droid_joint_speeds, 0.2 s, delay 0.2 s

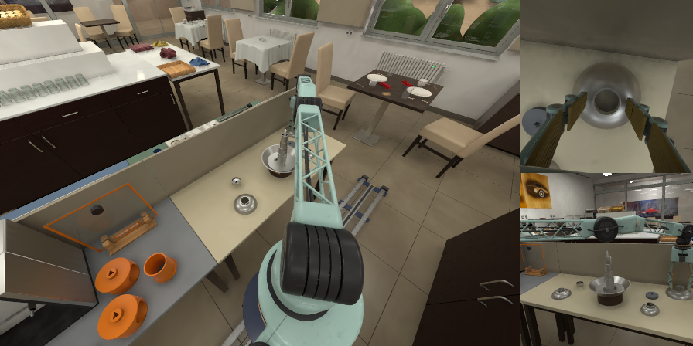R joints 52 88 14 0 78 -52, 717 -885 822, 0 0 -100, 0 -100 0, 84. Torso joints 201. Camera 36 157 1628, 48 -45 -75, -69 -73 0

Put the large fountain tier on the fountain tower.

[0.00, 0.00, 0.00, 0.00, 0.00, 0.00, 0.75, 0.000]
